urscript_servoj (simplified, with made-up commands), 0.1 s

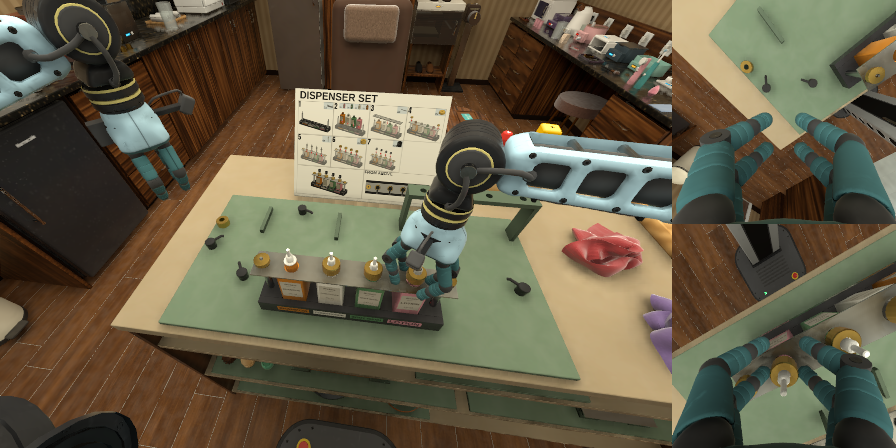R joints 108 40 -101 116 -68 83 -168, 368 -89 163, -14 7 -99, 47 88 0, 30, tips 18 -22 131, 19 24 131, -19 24 131, -19 -24 131. L joints 124 68 -106 100 -75 104 -98, 446 347 259, 0 0 -100, -65 -76 0, 23, tips 19 19 131, 19 -20 131, -19 -20 131, -19 20 131. Torso joints 698. Base. Camera 132 11 546, 66 9 -74, 13 -99 0
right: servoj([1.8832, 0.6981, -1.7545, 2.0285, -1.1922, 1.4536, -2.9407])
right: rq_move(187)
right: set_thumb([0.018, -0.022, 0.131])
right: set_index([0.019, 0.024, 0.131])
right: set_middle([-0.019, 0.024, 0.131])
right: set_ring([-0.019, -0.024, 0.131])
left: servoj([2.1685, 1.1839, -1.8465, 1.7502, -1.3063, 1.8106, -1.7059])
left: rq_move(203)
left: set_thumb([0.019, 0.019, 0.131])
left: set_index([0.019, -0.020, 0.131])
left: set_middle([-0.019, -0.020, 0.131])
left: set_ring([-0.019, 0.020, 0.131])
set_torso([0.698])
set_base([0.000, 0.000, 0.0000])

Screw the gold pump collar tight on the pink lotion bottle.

right: servoj([1.8944, 0.7061, -1.7668, 2.0388, -1.1949, 1.4195, -2.7634])
right: rq_move(199)
right: set_thumb([0.018, -0.019, 0.129])
right: set_index([0.019, 0.017, 0.129])
right: set_middle([-0.019, 0.017, 0.129])
right: set_ring([-0.019, -0.017, 0.129])
left: set_thumb([0.019, 0.019, 0.132])
left: set_ring([-0.019, 0.019, 0.131])
set_base([0.000, 0.000, 0.0004])
